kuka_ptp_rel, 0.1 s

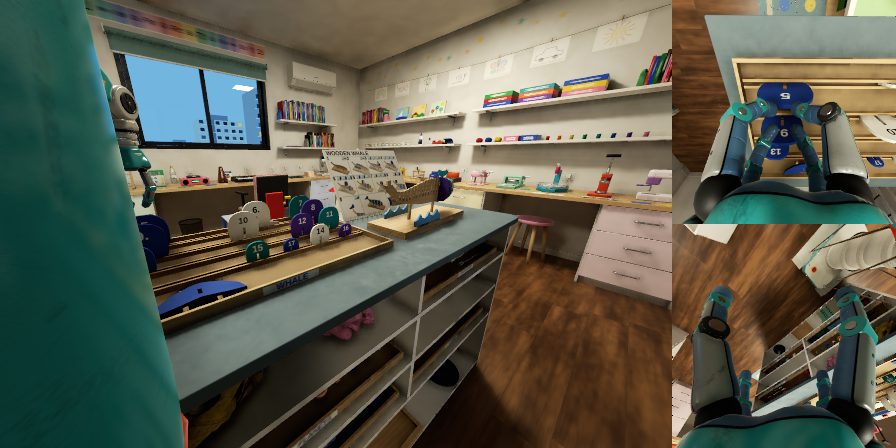R joints 123 68 -89 110 -54 91 156, 371 -196 1179, 0 0 -100, 0 100 0, 126, tips 0 -73 123, 72 0 123, 0 72 123, -72 0 123. L joints 49 129 -103 77 -42 60 -14, 89 782 978, 1 -1 -100, 71 71 0, 25, tips 0 20 123, 19 0 123, 0 -19 123, -19 0 123. Torso joints 450. Base. Head 52 17. Camera 134 73 1088, 59 75 -30, 78 -62 0

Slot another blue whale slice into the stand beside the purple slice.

L: PTP_REL {A1 -0.01, A2 -0.77, A3 -1.04, A4 0.03, A5 0.59, A6 -1.24, A7 -0.29}
L: GRIP(21.4)
L: SET_thumb({thumb_x 0.0, thumb_y -3.0, thumb_z 0.0})
L: SET_index({index_x -2.1, index_y 0.0, index_z 1.0})
L: SET_middle({middle_x 0.0, middle_y 1.9, middle_z 0.0})
L: SET_ring({ring_x 3.4, ring_y 0.0, ring_z 0.0})
